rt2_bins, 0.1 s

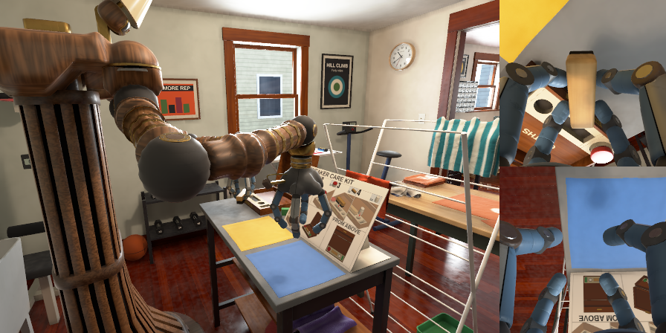R 464 -528 192, -1 0 -100, 78 63 -1, 75, tips 0 -48 179, 48 0 179, 0 47 179, -47 0 179. L 567 52 104, 0 0 -100, -100 3 0, 46, tips 0 32 178, 34 -2 178, 2 -33 177, -32 2 177. Base. Camera -6 -1088 539, 47 86 -22, 87 -49 -3

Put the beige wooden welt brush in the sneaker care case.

0 128 128 128 128 128 128 157 128 128 128 128 128 128 128 128 128 128 128 128 142 138 129 128 128 151 215 128 128 128 128 129 128 128 128 128 128 127 128 128 128 128
